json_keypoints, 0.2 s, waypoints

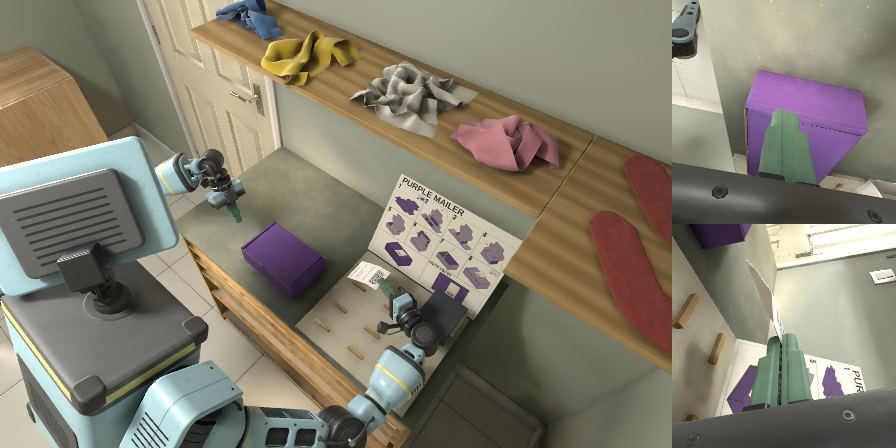R 632 -304 988, 38 92 -12, 0 14 99, 0. L 526 214 975, -9 -42 -90, 99 -9 -5, 0. Base. Camera 91 -574 2015, 48 39 -79, 64 -77 1
{"right": {"points": [586.6, -413.6, 1002.8, 632.2, -305.0, 977.9, 632.1, -302.2, 997.8]}, "left": {"points": [536.4, 264.3, 1083.3, 536.1, 213.0, 974.4, 516.2, 214.8, 975.4]}, "base": [0.0, 0.0, 0.000]}

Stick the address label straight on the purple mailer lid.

{"right": {"points": [586.3, -413.6, 1002.3, 631.9, -304.9, 977.4, 631.9, -302.2, 997.2]}, "left": {"points": [546.1, 226.2, 1095.4, 546.6, 184.7, 982.4, 526.7, 186.4, 983.4]}, "base": [0.1, -0.2, 0.000]}
